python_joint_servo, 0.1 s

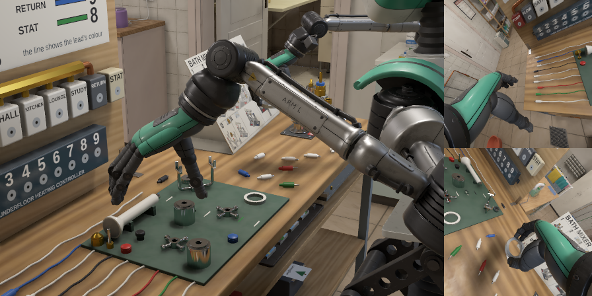R joints 123 77 -111 121 87 -57 18, 470 -237 193, 0 -1 -100, 89 46 0, 47, tips 16 15 125, 24 77 125, 6 78 125, -10 43 56, -22 42 51. L joints 101 121 -68 129 83 -82 36, 312 494 274, 1 0 -100, -88 -47 -1, 96, tips 15 12 123, 21 -106 124, 4 -106 125, -13 -107 122, -28 -104 102. Torso joints 269. Base. Camera -152 1139 648, 46 -81 -36, -87 -49 0
right.servo_j([2.147, 1.349, -1.929, 2.116, 1.516, -0.993, 0.321])
right.gripper.move(0.047)
right.move_thumb(0.016, 0.015, 0.125)
right.move_index(0.024, 0.077, 0.125)
right.move_middle(0.006, 0.078, 0.125)
right.move_ring(-0.010, 0.043, 0.056)
right.move_little(-0.022, 0.042, 0.051)
left.servo_j([1.758, 2.118, -1.185, 2.260, 1.448, -1.424, 0.633])
left.gripper.move(0.096)
left.move_thumb(0.015, 0.012, 0.123)
left.move_index(0.021, -0.106, 0.124)
left.move_middle(0.004, -0.106, 0.125)
left.move_ring(-0.013, -0.107, 0.122)
left.move_little(-0.028, -0.104, 0.102)
torso.move(0.269)
base.move(0.000, 0.000, 0.000)

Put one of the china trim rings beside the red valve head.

right.servo_j([2.123, 1.440, -1.902, 2.024, 1.595, -1.011, 0.122])
right.gripper.move(0.033)
right.move_thumb(0.016, 0.027, 0.123)
right.move_index(0.024, 0.072, 0.124)
right.move_middle(0.006, 0.073, 0.124)
right.move_little(-0.021, 0.041, 0.051)
left.servo_j([1.757, 2.118, -1.185, 2.260, 1.446, -1.424, 0.633])
